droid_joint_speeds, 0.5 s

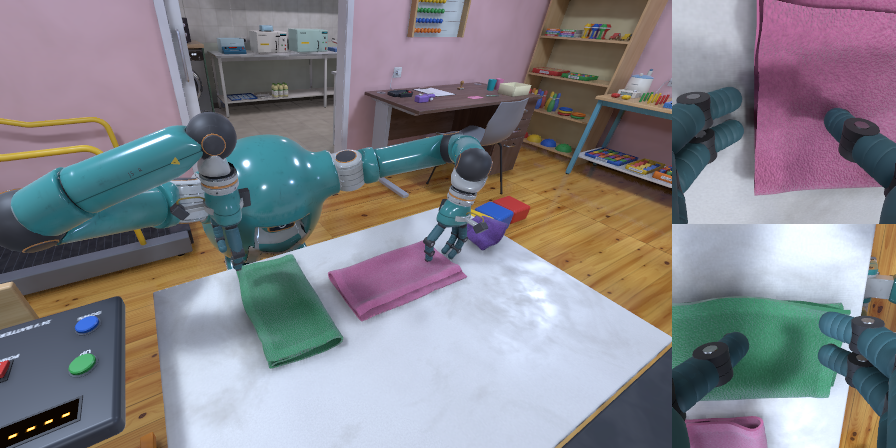R joints 148 80 -62 121 130 -109 -98, 385 -179 882, -5 0 -100, -100 -3 5, 44, tips 0 -32 145, 12 30 146, -12 30 146. L joints 124 99 -64 113 -66 95 -43, 486 297 783, 0 -14 -99, 2 -99 14, 52, tips 0 35 146, 12 -34 147, -12 -34 147. Torso joints 176. Base. Camera 903 -248 1279, -72 42 -55, 48 88 3

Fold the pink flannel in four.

[0.00, 0.00, 0.00, -0.01, 0.00, 0.00, 0.00, 0.65, 0.000, 0.000, 0.000, 0.000, 0.000, 0.000, 0.000, 0.000, 0.000, 0.10, -0.01, -0.15, 0.01, -0.01, -0.06, 0.01, 0.72, 0.000, -0.019, -0.002, 0.000, 0.013, -0.001, 0.000, 0.012, -0.001, -0.002, 0.000, 0.000, 0.000]
